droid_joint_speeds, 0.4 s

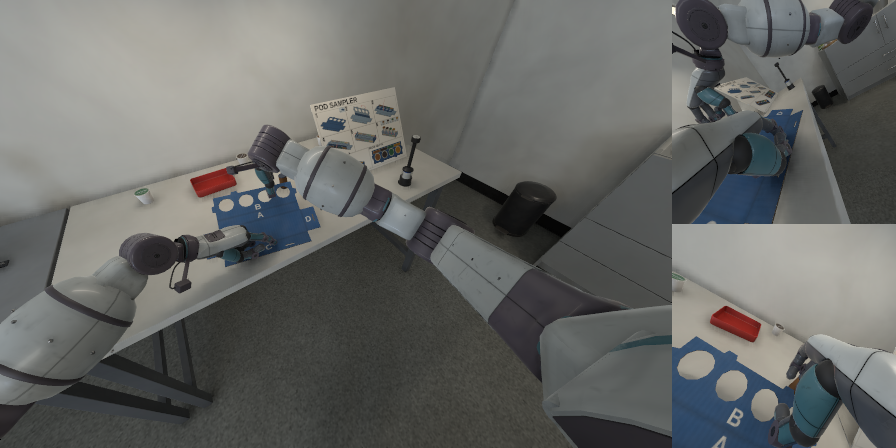R joints 85 25 -50 95 21 -81 48, 891 -64 91, 17 0 -98, 98 -1 17, 27, tips 24 25 133, 25 92 135, 9 54 93. L joints 69 44 -50 107 78 -46 -26, 699 43 -9, 14 -30 -94, -38 86 -33, 0, tips 44 -95 117, 39 -131 152, 7 -50 80. Torso joints 386. Base. Head -23 45. Camera 225 -32 538, 65 -27 -71, -39 -92 0

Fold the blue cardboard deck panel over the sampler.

[0.18, -0.16, 0.05, -0.57, 0.51, -0.25, -0.32, 0.77, 0.000, 0.000, 0.000, 0.000, 0.000, 0.000, 0.000, 0.000, 0.000, 0.00, 0.00, 0.00, 0.00, 0.00, 0.00, 0.00, 1.00, 0.000, 0.000, 0.000, 0.002, -0.013, -0.002, 0.000, 0.000, 0.000, 0.000, 0.000, 0.000, 0.000, 0.00, 0.00]
